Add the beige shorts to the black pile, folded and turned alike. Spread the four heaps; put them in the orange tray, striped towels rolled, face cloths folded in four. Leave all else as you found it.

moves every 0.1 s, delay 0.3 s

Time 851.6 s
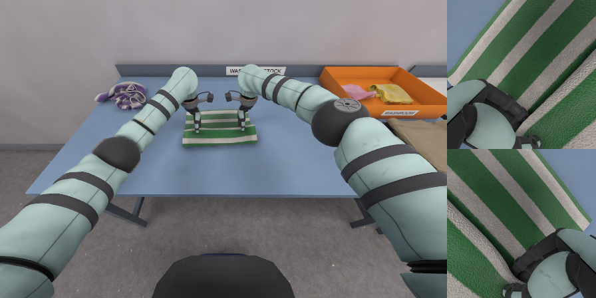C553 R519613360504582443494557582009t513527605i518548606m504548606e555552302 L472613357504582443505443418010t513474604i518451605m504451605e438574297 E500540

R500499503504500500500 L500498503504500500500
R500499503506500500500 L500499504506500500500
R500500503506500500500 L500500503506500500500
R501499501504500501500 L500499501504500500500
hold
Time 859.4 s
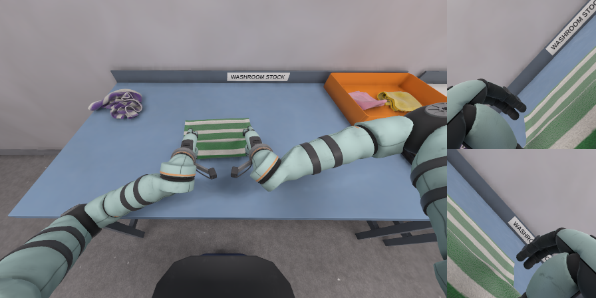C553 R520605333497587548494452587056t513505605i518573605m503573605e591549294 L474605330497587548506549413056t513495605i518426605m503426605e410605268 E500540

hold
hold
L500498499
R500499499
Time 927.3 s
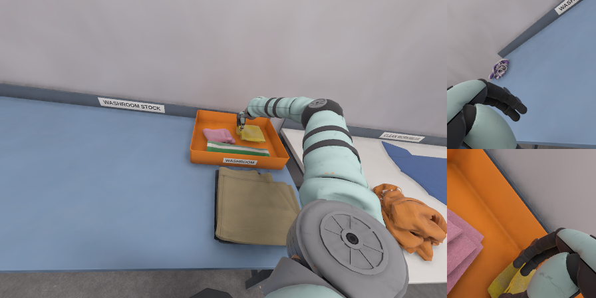C541 R537608424499600506479494598033t512517604i518562605m504561605e569539335 L388575255488598513567517428051t513493604i517429605m504429605e389537159 E457532

R471504486499496501500
R472504486500495500500e488498503
R472504487500495500500e485499504
R473503487499496500500e485500504
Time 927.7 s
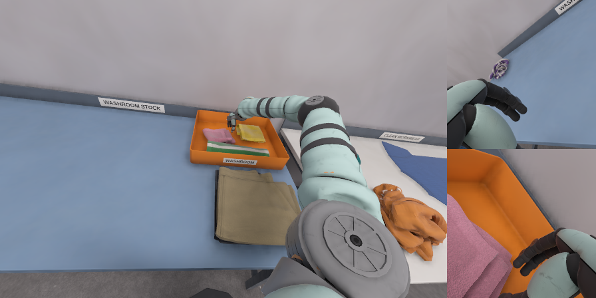C541 R524610419499600504472496596033t512517604i518562605m504561605e566538336 L388575255488598513567517428051t513493604i517429605m504429605e389537159 E457532

R484502491
R496500497500499500500
R500498499
hold
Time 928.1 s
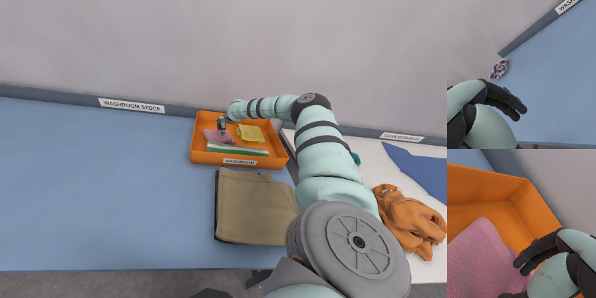C540 R511612414499600503466496594033t512517604i518562605m504561605e561538337 L388576255488598513567517428051t513493604i517429605m504429605e389537160 E457532

hold
R500501499
R500503500
R500504500
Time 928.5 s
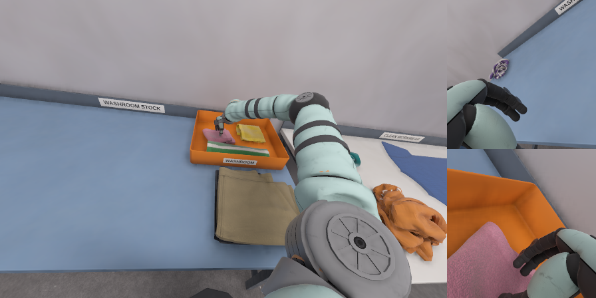C540 R510613413499600503465497593033t512517604i518562605m504561605e560537337 L388575255488598513567517428051t513493604i517429605m504429605e389537159 E457532

R500505500
R501505500
R501504500
R501504499
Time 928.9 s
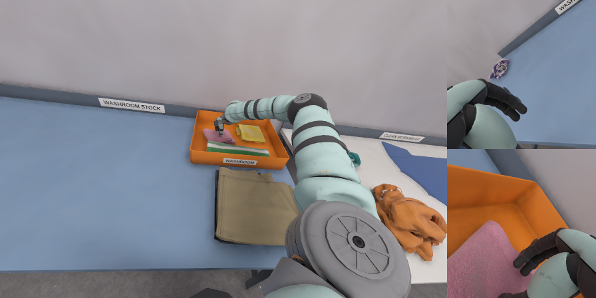C540 R510614414499600503465497594033t512517604i518562605m504561605e560538338 L388576255488598513567517428051t513493604i517429605m504429605e389537159 E457532

R500505499
R500506499
R500506499
R500504499t501501500
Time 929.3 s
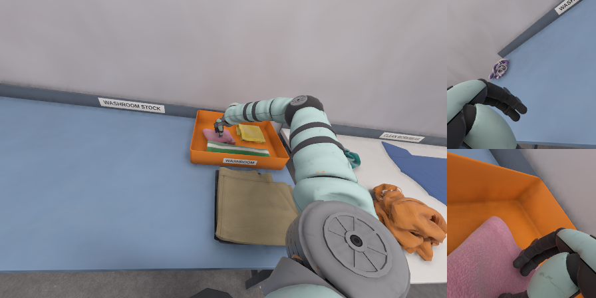C540 R510617414499600503465497594033t512517604i518562605m504561605e559540338 L388576255488598513567517428051t513493604i517429605m504429605e389537159 E457532

hold
hold
R501502503500502500500i500499500
R501502507500504500500
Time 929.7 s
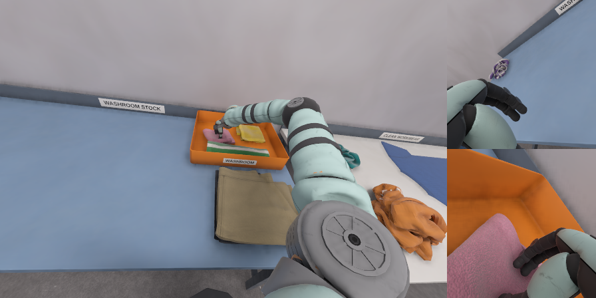C540 R510619415499600503465496593033t512517604i518562605m504561605e557542339 L388576255488598513567518428051t513493604i517429605m504429605e389537160 E457532

R501502509501504500500m499501501
R500502510501504500500i500501500
R500502510501505501500t501502500m499502501
R501502509501505501500
